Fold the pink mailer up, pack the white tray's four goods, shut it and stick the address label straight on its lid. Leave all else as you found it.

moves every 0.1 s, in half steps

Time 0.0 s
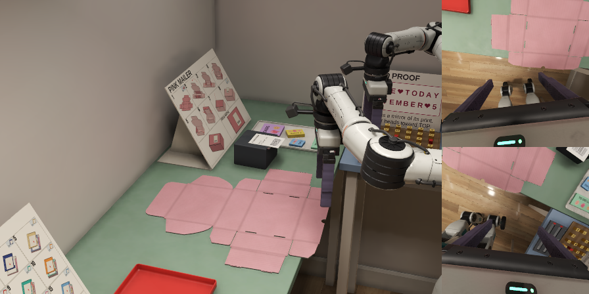C526 R603693665500600500507500600128e658636715 L559694590500600500507500600128e574636517

L500500500500500500486
L495508478
L487520445502500500473
L481526423504500500500
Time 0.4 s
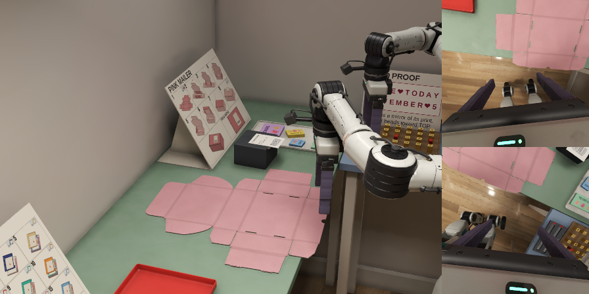C526 R603693665500600500507500600128e658637715 L557697583500600501507499600107e574638512

L479528419504500500469
L481528421
L481528419502500500487
L481528419502500500500e524512428
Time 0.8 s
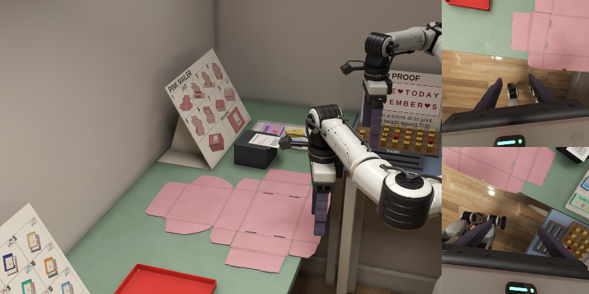C526 R603693665500600500507500600128e658637715 L552703565500600504507496600074e577643494

L479526419502500500486e526510432
L479526421502500498500e528512438
L481528421504500498500
L486522441502500500500
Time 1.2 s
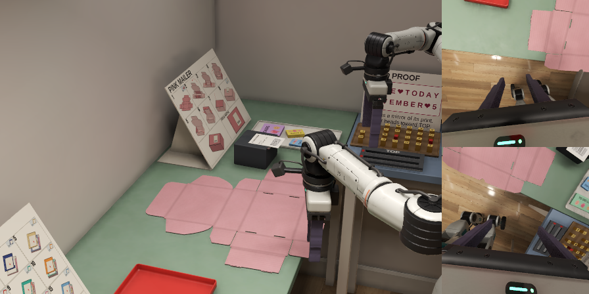C526 R603693665500600500507500600128e658637715 L548709547501600506506494600060e584646479

L494508474
hold
hold
hold
hold
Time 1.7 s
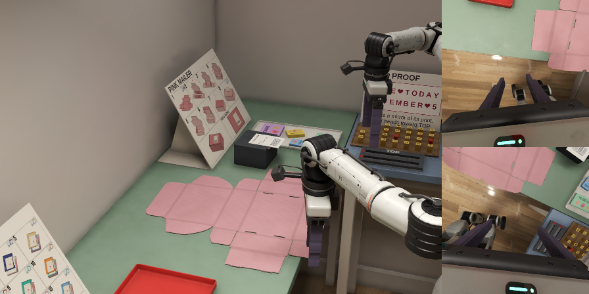C526 R603693665500600500507500600128e658637715 L547709546501600506507494600060e585646477

R498502502498502500500
R496502502496504500500
R492504502496506500500
R490506505494510502500
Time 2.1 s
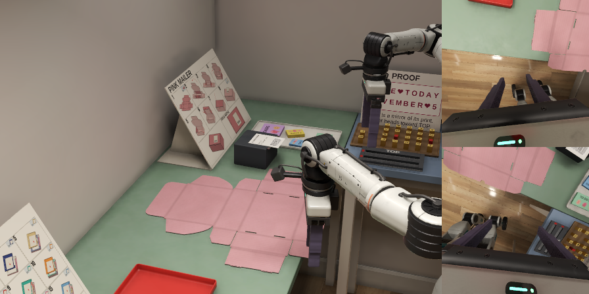C526 R602693666500600498510502599128e659638715 L547709546501600506507494600060e585646477

R488510505490512503500
R484512503488514501500 L500500500
R482514501488514501500
R478516497486514501500
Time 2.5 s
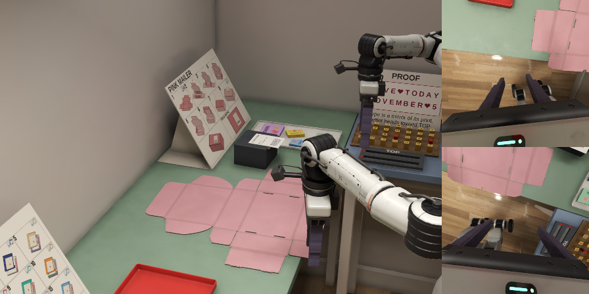C526 R598696666498599489520511597128e661645715 L547709546501600506507494600060e585646477

R474520494484514501500
R471524488482512501500
R467524480482510499500e492478500
R462526472482508499500e483372489
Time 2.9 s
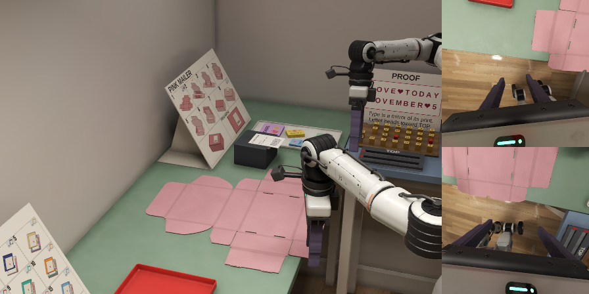C526 R592701664497597476529524593128e660644715 L547709546500600506507494600060e585646477

R460526464484506499500e465370484
R452526463484508499500
R451526453486502497500
R450522441488496499500
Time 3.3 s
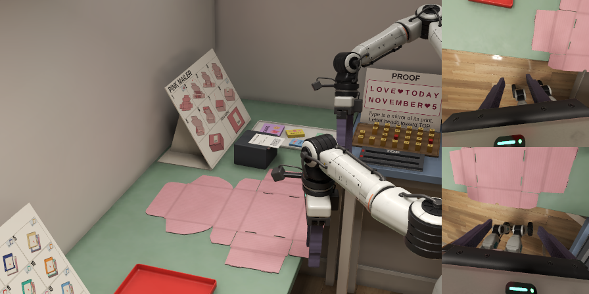C526 R583707655498594466532533589128e648621711 L547709546500600506507494600060e585646477

R452516435492492498500
R454512435496490498500
R454512435500490500500
R456508435504488500500
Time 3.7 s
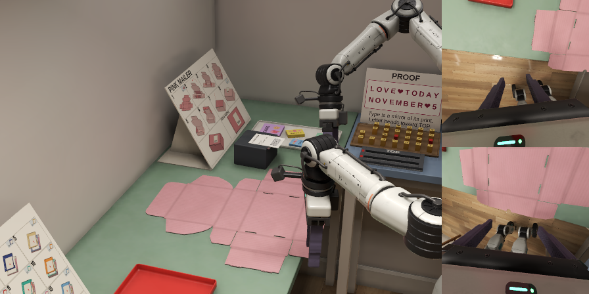C526 R572710641502593463527535590128e628614702 L547709546500600506507494600060e585646477

R460504438506486502500
R463502446510486503500
R465502456514488503500
R466500462516490503500e453500455
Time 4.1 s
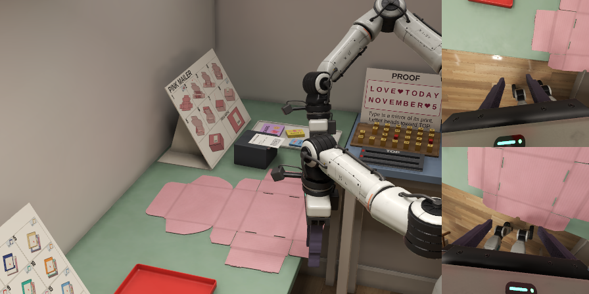C526 R563711630505596471517527595128e612610688 L547709546500600506507494600060e585646477

R468498470516490505500
R471496480516492507500
R473494484516492507500
R475494489516494507500
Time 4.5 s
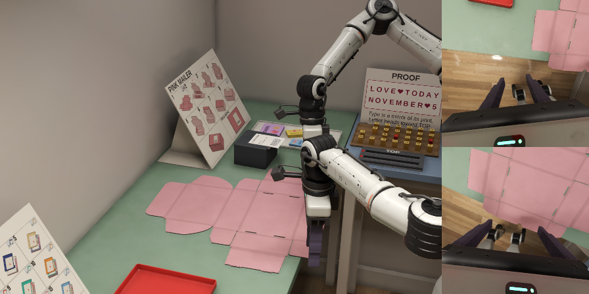C526 R557710624503599485510515598128e605610680 L547709546500600506507494600060e585646477

R480496495514496505500
R484496497510498503500
R488496497506498504500
R492498498504498504500
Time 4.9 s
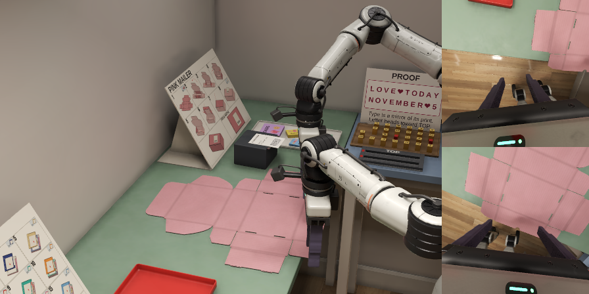C526 R553709623500600493507507600128e601616679 L547709546501600506507494600060e585646477

hold
hold
Re499520510
B500500495
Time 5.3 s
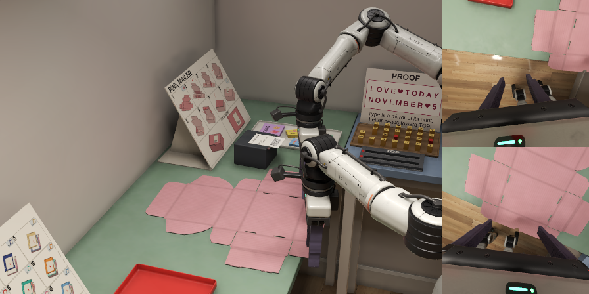C526 R553709623499600494506506600128e601618680 L547709546501600506507494600060e585646477

B500500483
B500500469
R500500502 L500500502 B500500456
R500500504 L498500504 B500500445
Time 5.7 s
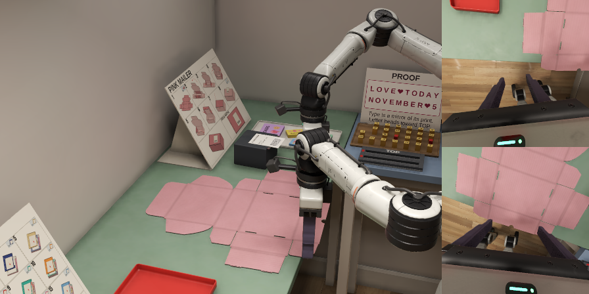C526 R557709633499600494515506599128e610619686 L545709556501600506515494599060e577646485

B500500437
B500500431
R502500500 B500500428
B500500427
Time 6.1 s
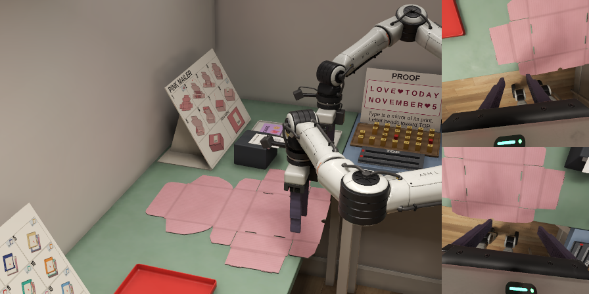C526 R571709655498600494535506593128e634619696 L543709583502600505535494593060e560646506

B500500430
B500500436
B500500444
B500500453
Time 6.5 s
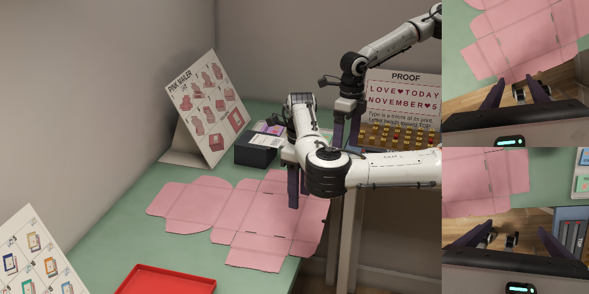C526 R589709673496600495553506584128e659619701 L547709608503600505553494584060e548646529

B500500465
R498500498 L500500498 B500500479
B501500492
L498500496 B510500499
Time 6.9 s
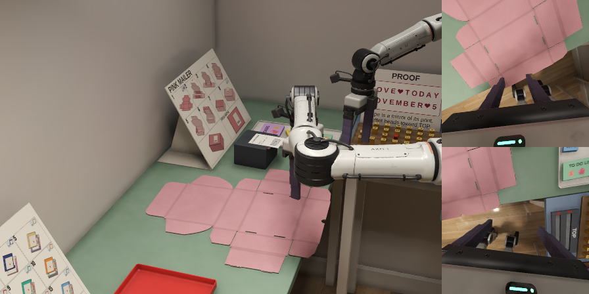C526 R596709679496600495559506580128e668619701 L550709616503600504559494580060e544646538

R498500500 B525500499
B540500496
B550500494
B553500494
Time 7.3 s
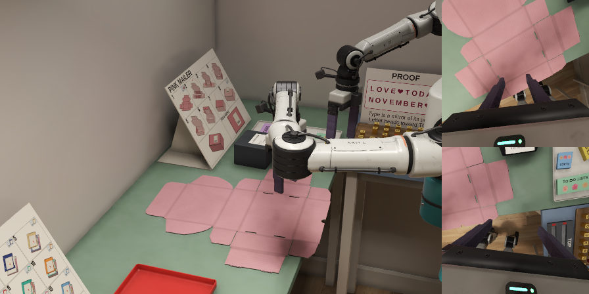C526 R584709689496600495560506580128e656619710 L537709626503600505560494580060e532646548

B550499494
L502500500 B541499495
B528500497
B512500499
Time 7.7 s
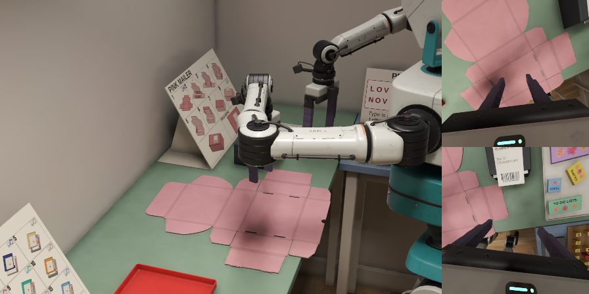C526 R571710701496600495561506579128e643619722 L523710640504600504561494579060e516646562

B502500507
B500500522
B502500539
R496502498 L496502498 B504501552
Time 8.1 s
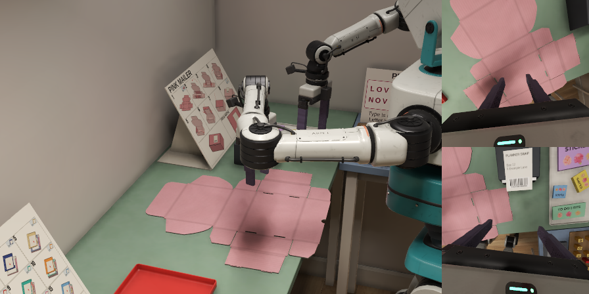C526 R564709697496600495556506583128e635619722 L520709633503600505556494582060e518646555

B506501561
R498498498 B507500565
L500500498 B506500566
R500500500 L500500500 B505500561
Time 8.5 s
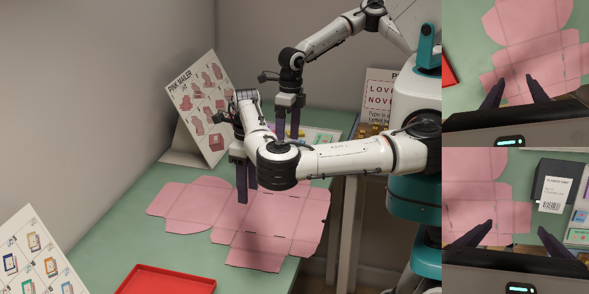C526 R543709681498600495539506592128e608619719 L513709610502600505539494592060e527646532

B505500552
B504500539
B502500524
R502500502 L500500502
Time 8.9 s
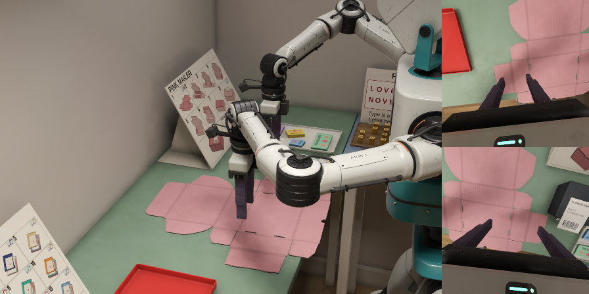C526 R532709669498600494527506596128e591619715 L512710594502600506527494596060e535646519

R502500504
L500500502
hold
L500500500
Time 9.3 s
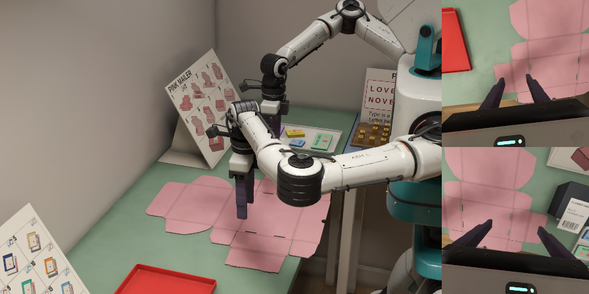C526 R533709670498600494527506596128e592619716 L512709595502600506527494596060e534646520

hold
hold
R535476520500500500496
R570452538500500500492
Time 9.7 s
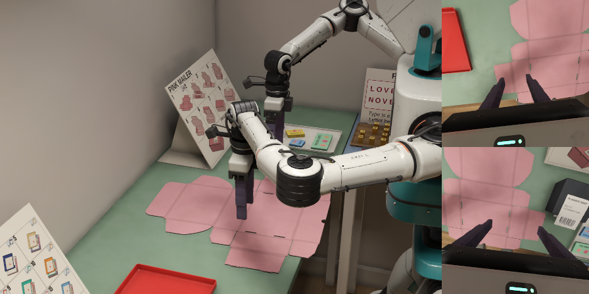C526 R538706672498600494527506596128e595618718 L511710595502600506527494596060e534646520

R583444545
R583446545500500498488
R583446545500500498500
R583446545500500498496
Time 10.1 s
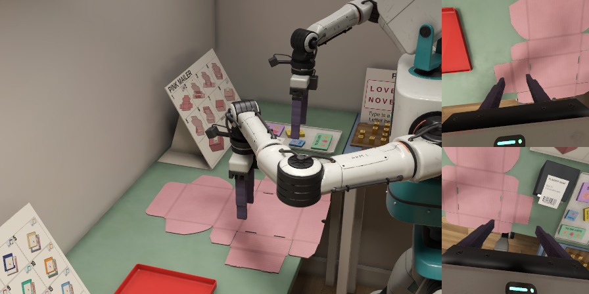C526 R556694682497600494527507596112e616614728 L512709595502600506527494596060e534646520

R583446545
R583446545500500498496
R583446545
R585446545502500498496
